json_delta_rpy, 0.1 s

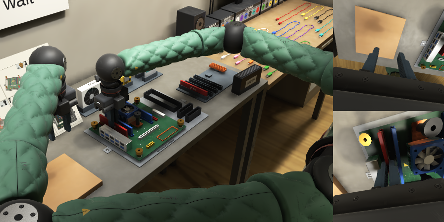R 789 99 55, 1 0 -100, -6 -100 0, 5. L 757 336 175, 0 0 -100, -6 -100 0, 42. Camera 50 830 823, 48 -67 -57, -80 -60 3

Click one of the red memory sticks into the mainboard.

{"right": {"position": {"x": 0.0, "y": 0.0, "z": -2.4}, "grip": 0.00}}
